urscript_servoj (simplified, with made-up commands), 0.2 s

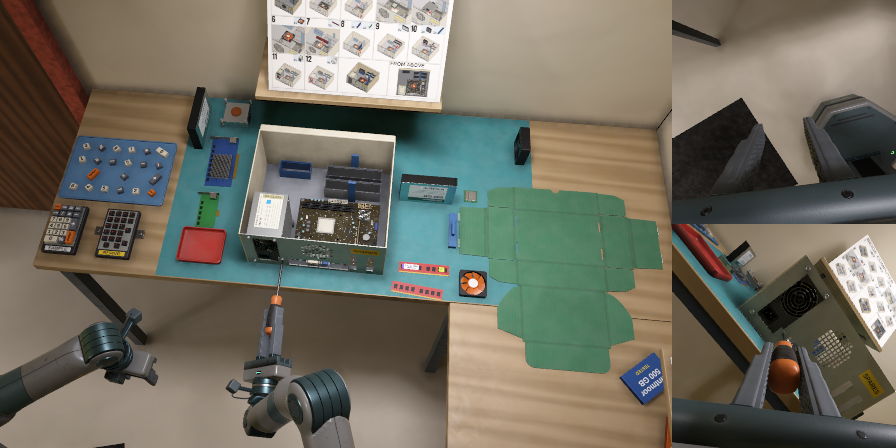R joints 119 -16 -146 113 -155 96 -68, 700 50 896, 100 4 3, 1 -70 71, 29. L joints 112 57 -85 114 -69 106 -126, 499 318 962, 0 0 -100, -12 -99 0, 50. Torso joints 505. Base. Camera 206 -177 2401, 45 6 -89, 11 -99 -1
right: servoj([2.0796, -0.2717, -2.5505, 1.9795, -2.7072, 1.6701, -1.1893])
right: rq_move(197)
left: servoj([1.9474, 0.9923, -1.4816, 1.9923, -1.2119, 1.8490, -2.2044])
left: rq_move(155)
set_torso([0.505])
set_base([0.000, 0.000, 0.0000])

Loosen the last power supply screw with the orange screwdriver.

right: servoj([2.0932, -0.2672, -2.5573, 1.9900, -2.7157, 1.6419, -1.6408])
right: rq_move(215)
left: servoj([1.9476, 0.9912, -1.4817, 1.9899, -1.2117, 1.8499, -2.2055])
